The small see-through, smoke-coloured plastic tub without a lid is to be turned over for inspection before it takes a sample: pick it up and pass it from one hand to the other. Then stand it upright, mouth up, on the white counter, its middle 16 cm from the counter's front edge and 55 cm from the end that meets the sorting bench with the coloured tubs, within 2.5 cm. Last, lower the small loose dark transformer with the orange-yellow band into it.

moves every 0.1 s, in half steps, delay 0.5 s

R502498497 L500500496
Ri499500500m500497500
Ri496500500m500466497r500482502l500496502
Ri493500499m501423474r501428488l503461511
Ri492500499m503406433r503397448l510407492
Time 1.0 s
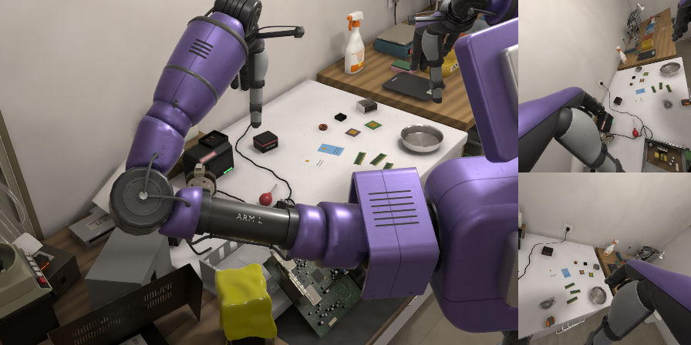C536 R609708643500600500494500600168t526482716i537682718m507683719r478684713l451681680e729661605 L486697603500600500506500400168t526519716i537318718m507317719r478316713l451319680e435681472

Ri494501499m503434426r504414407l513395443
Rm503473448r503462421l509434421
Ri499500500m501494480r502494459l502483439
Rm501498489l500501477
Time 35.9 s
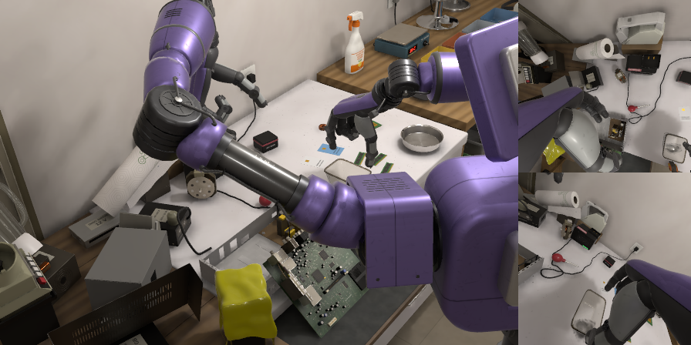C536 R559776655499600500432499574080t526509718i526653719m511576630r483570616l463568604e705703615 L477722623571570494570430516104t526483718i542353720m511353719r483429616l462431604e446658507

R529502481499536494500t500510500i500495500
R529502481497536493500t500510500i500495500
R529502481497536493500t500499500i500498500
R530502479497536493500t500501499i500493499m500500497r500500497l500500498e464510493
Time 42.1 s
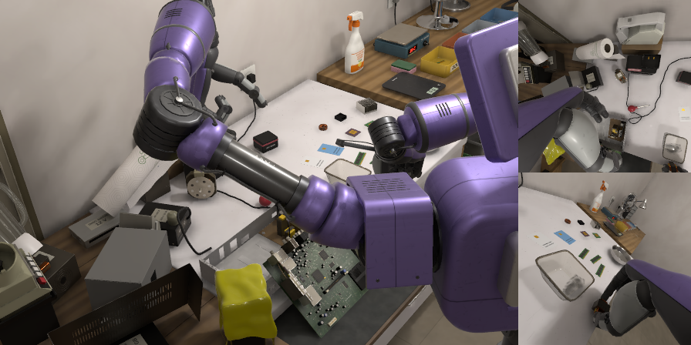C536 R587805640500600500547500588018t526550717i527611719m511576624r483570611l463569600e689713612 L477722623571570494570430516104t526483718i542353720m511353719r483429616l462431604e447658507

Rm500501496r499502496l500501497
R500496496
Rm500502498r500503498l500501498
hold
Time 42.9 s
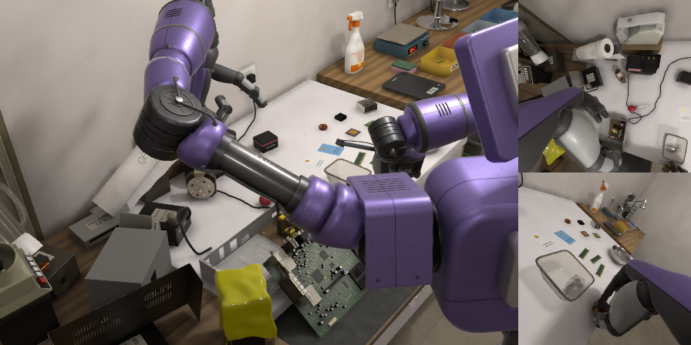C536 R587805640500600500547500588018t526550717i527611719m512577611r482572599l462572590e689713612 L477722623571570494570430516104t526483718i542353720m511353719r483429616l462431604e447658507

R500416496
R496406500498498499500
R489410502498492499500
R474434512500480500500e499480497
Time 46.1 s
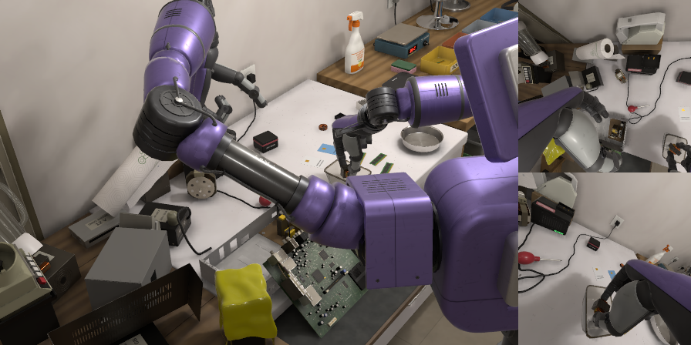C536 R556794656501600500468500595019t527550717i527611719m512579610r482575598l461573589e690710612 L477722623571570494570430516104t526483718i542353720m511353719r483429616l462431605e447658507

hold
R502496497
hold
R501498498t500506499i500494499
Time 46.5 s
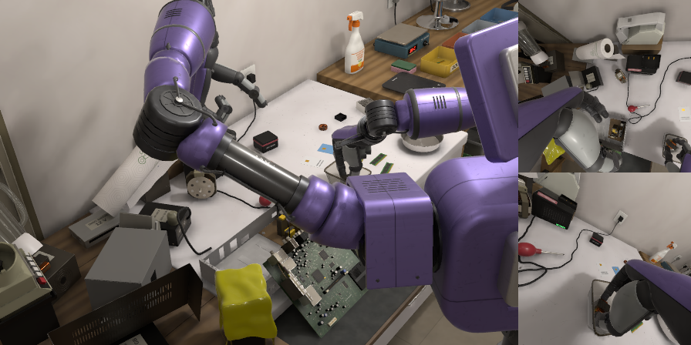C536 R556803656500600500468500595019t527550717i527611719m512579610r482575598l461573589e690718613 L477722623571570494570430516104t526483718i542353720m511353719r483429616l462431604e447658507

Rt500502500i500498500
R500498496t500499500i500501500l500500501
Rt500498500i500502500l500500501
Rt500498500i500502500l501500500
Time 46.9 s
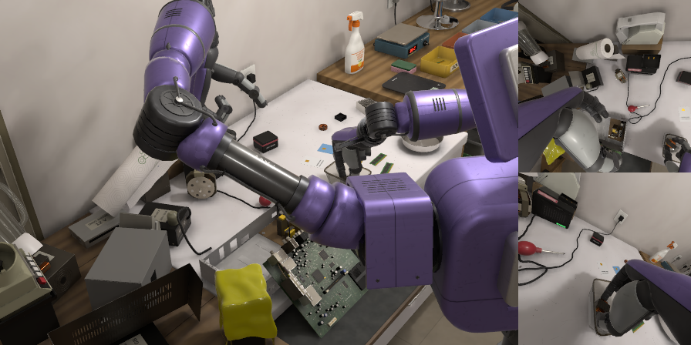C536 R556804656500600500468500595019t527550717i527611719m512579610r482575598l461573589e690719613 L477722623571570494570430516104t526483718i542353720m511353719r483429616l462431604e447658507

Rl501500500
Ri500502500m500500501r500499501
Ri500502500m500499503r500500505l500500505
Rm500498512r501497510l501497508
Ri499501500m500500508r501498506l501498505
Rm500500507r500500505l500499503
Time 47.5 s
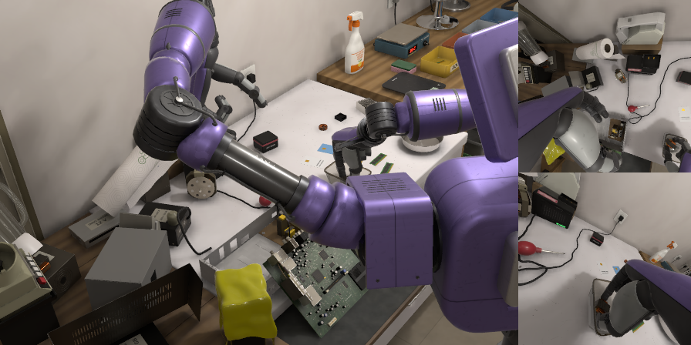C536 R556804656500600500468500595023t526547717i527614719m512578610r482576598l461573589e690719613 L477722623571570494570430516104t526483718i542353720m511353719r483429616l462431604e447658507

Rm499500504r499499503l501500503
R501496498m499500504r500498505
R501484498m499500504r500497506l501500503
R501470498m500500504l501500503
R500460496m500500504r500500503
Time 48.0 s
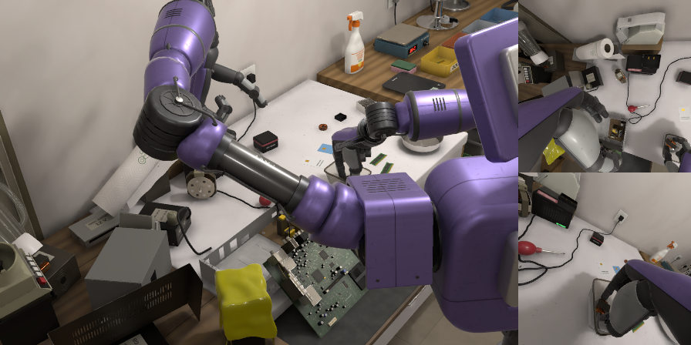C536 R556804656500600500468500595023t526547717i527616719m512577619r483573606l461570596e690719613 L477722623571570494570430516104t526483718i542353720m511353719r483429616l462431604e447658507

R500456496m500500504r500500502l501499502
R499444497m500500504l500499502
R501430498t500495500i501504500m499500503l500499502
R506416494t500487500i501512500l501499502
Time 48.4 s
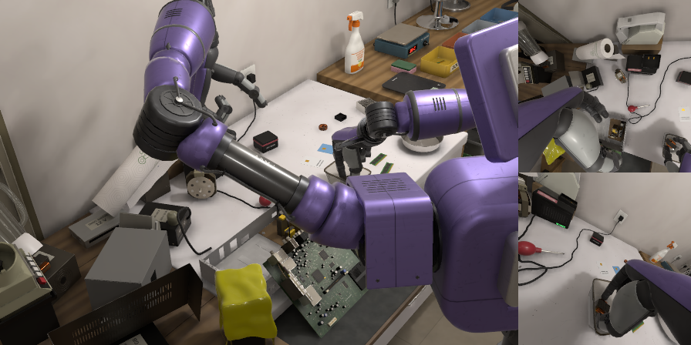C536 R556803657500600500468500595024t526547717i526617720m511576623r483571611l462570599e690719613 L477722623571570494570430516104t526483718i542353720m511353719r483429616l462431605e447658507

R516406489t500480500i501520500
R533408481t500482500i500518500e527474506
R552418474e546478510
R564430470i499504500
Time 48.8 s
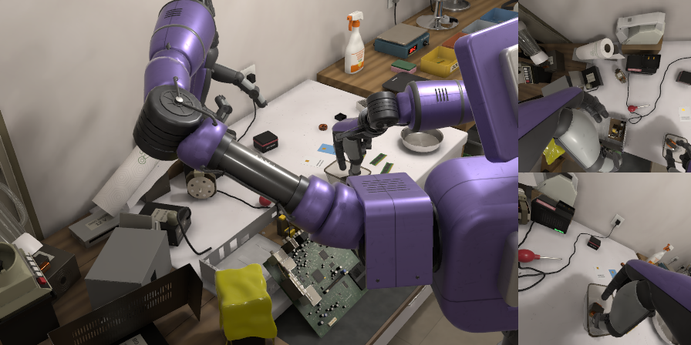C536 R556794656500600500468500595023t526547717i526617720m511576628r483570615l462570602e690713613 L477722623571570494570430516104t526483718i542353720m511353719r483429616l462431604e447658507

R568436468i499501500e562456507
R564446467e555440499
R553454472
R539464480
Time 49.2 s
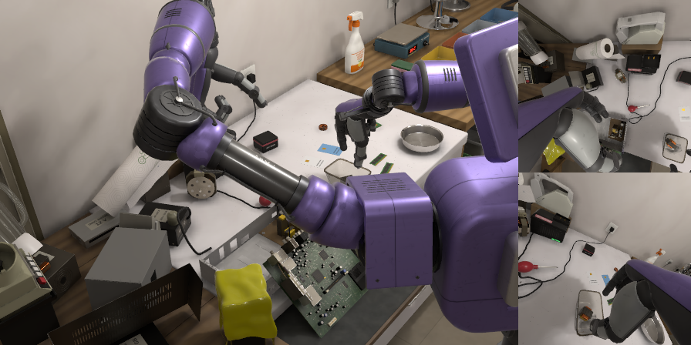C536 R560775655500600501468499595052t526528718i527636720m510576630r483570615l463569604e694703613 L477722623571570494570430516104t526483718i542353720m511353719r483429616l462431604e447658507

R527478484
R514488493
hold
hold
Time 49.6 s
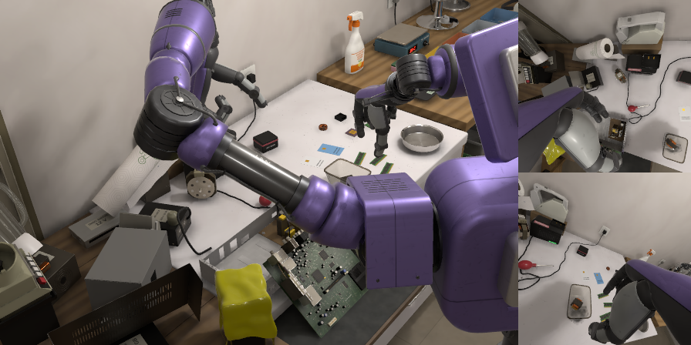C536 R573762648498600502468497595058t526524718i526640720m510576630r483570615l463569604e708692614 L477722623571570494570430516104t526483718i542353720m511353719r483429616l462431605e447658507

hold
R501500498
hold
hold
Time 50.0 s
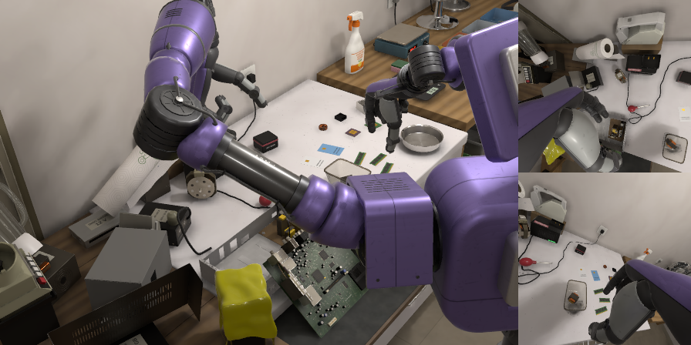C536 R579756645499600501468498595058t526524718i526640720m510576630r483570615l463569604e714687614 L477722623571570494570430516104t526483718i542353720m511353719r483429616l462431604e447658507

R501500498
hold
hold
hold
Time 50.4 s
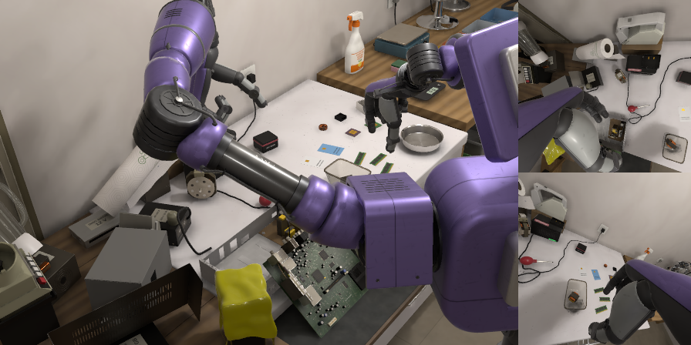C536 R579756645500600500468500595058t526524718i526640720m510576630r483570615l463569604e713687614 L477722623571570494570430516104t526483718i542353720m511353719r483429616l462431604e447658507

hold
hold
hold
hold
hold
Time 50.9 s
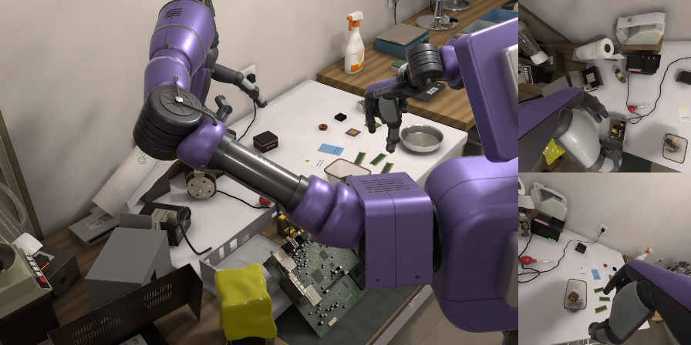C536 R580756646500600500468500595058t526524718i526640720m510576630r483570615l463569604e713687614 L477722623571570494570430516104t526483718i542353720m511353719r483429616l462431604e447658507

hold
hold
hold
hold
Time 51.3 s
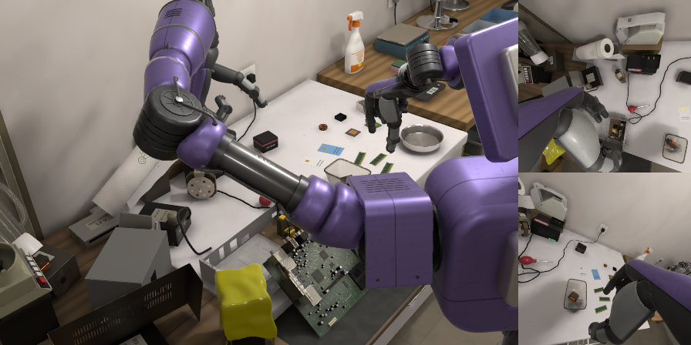C536 R580756646500600500468500595058t526524718i526640720m510576630r483570615l463569604e713687614 L477722623571570494570430516104t526483718i542353720m511353719r483429616l462431604e447658507

hold
hold
hold
hold
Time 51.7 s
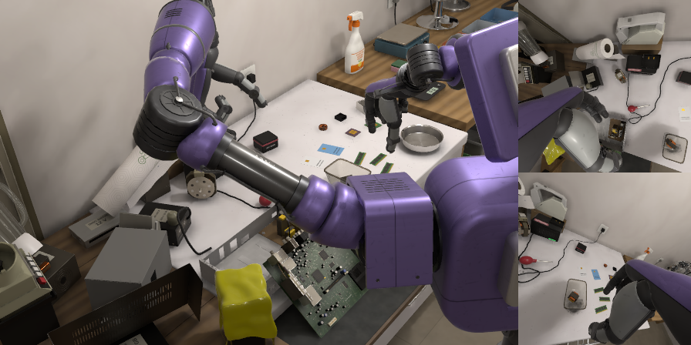C536 R580756646500600500468500595058t526524718i526640720m510576630r483570615l463569604e713687614 L477722623571570494570430516104t526483718i542353720m511353719r483429616l462431605e447658507

done
